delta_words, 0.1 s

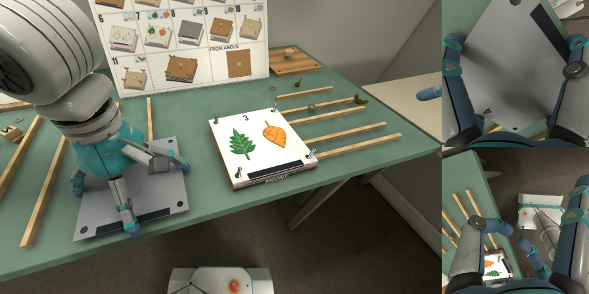R 342 147 139, 0 100 0, -67 0 -74, 14, tips 0 -14 111, 93 0 111, 0 13 111, -96 0 109. L -144 269 150, 0 100 0, 28 0 -96, 126, tips 0 84 116, 85 0 116, 0 -85 115, -85 0 116. Base. Head 0 50. Camera 1075, 0 77 64, 100 0 0

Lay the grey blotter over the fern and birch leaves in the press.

R right 0 open 3t500495500i504500496m500505500r500500500 L up 2 tipaway 0t500498502i495500502m500506503r505500502 B500500500 E499500
